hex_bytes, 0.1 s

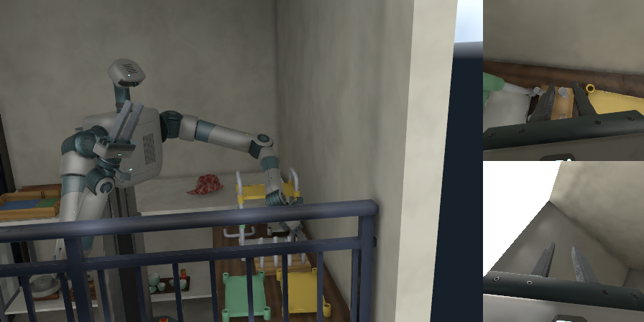R -328 169 1246, 49 -87 7, 36 27 89, 40. L 235 850 1647, 49 86 17, 33 0 -94, 40. Base. Camera 972, -1 27 96, 100 5 0

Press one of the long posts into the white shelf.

800800800800800800AF9800800800800800800FFF800800800
